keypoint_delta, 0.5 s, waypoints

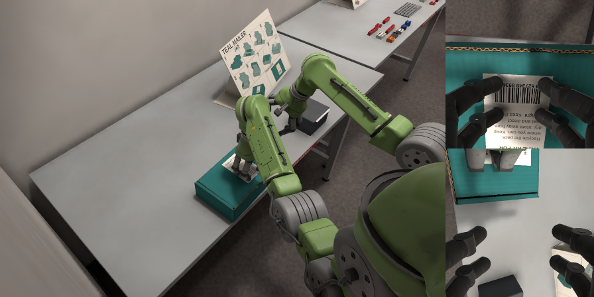R 152 691 761, -31 91 27, -69 -41 60, 66, tips 18 -41 146, 18 41 147, -18 40 147, -18 -41 146. L 66 805 652, 0 100 0, -65 0 -76, 35, tips 18 25 146, 18 -25 146, -18 -25 146, -18 25 146. Base. Camera 893, -2 73 68, 100 2 0

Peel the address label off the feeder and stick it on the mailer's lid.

R500500501497499502503502496t500500500i500500500m500500500r500500500 L475428472472500466531499534t500523500i500478500m500477500r500523500 B500500500
